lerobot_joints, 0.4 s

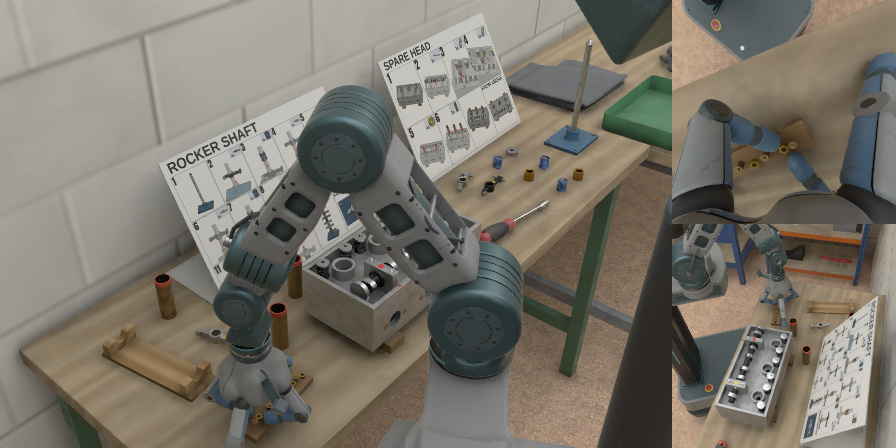R joints 89 -89 30 128 0 22 4, 367 -166 -1, 0 0 -100, 100 -7 0, 19, tips 0 -19 128, 124 0 138, 0 19 128, -124 0 138. Torso joints 592. Base. Camera 72 556 908, 19 -80 -57, -98 -22 -1
{"j1.pos": 88.9, "j2.pos": -89.0, "j3.pos": 30.2, "j4.pos": 127.6, "j5.pos": 0.0, "j6.pos": 22.4, "j7.pos": 4.3, "grip.pos": 12, "thumb_x.pos": 0.0, "thumb_y.pos": -19.0, "thumb_z.pos": 127.7, "index_x.pos": 124.1, "index_y.pos": 0.0, "index_z.pos": 138.1, "middle_x.pos": 0.0, "middle_y.pos": 18.9, "middle_z.pos": 127.5, "ring_x.pos": -124.2, "ring_y.pos": 0.0, "ring_z.pos": 138.0, "t1.pos": 591.7, "forward.pos": 0.0, "left.pos": 0.0, "turn_left.pos": 0.0}

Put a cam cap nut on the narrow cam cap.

{"j1.pos": 88.9, "j2.pos": -89.0, "j3.pos": 30.2, "j4.pos": 127.6, "j5.pos": 0.0, "j6.pos": 22.4, "j7.pos": 4.3, "grip.pos": 2, "thumb_x.pos": 0.0, "thumb_y.pos": -10.0, "thumb_z.pos": 127.7, "index_x.pos": 123.9, "index_y.pos": 0.0, "index_z.pos": 137.3, "middle_x.pos": 0.0, "middle_y.pos": 10.3, "middle_z.pos": 127.6, "ring_x.pos": -124.1, "ring_y.pos": 0.0, "ring_z.pos": 137.1, "t1.pos": 591.7, "forward.pos": 0.1, "left.pos": 0.0, "turn_left.pos": 0.0}
